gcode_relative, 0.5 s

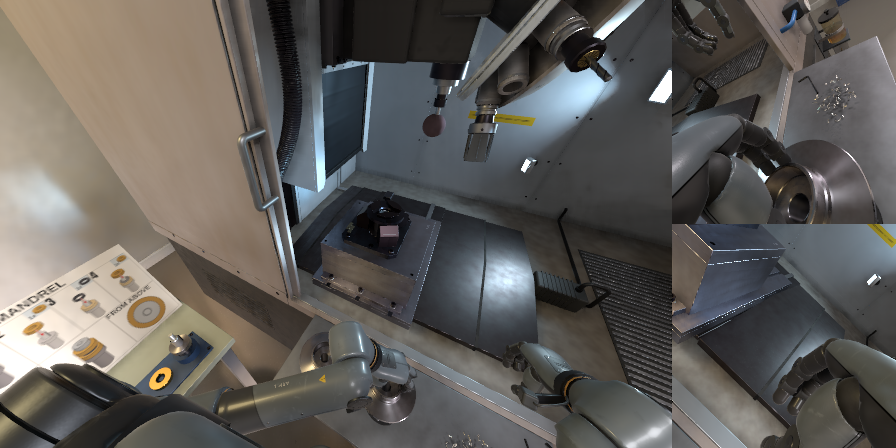R 411 -276 238, 1 -1 -100, 100 0 1, 30, tips 17 23 124, 26 70 125, 6 70 124, -15 71 121. L 335 -33 135, -1 0 -100, -37 93 0, 66, tips 16 -5 124, 27 -86 125, 6 -89 125, -14 -43 57. Base. Head 20 40. Camera 131 29 796, 72 26 -64, 34 -94 0

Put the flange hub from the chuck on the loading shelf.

T2 G91 G1 X-8.4 Y-7.7 Z-13.0 A0.0 B0.0 C0.0 S51.2
T2 M100 (thumb) 1.1 0.5 0.3
T2 M100 (index) -0.1 -1.1 0.3
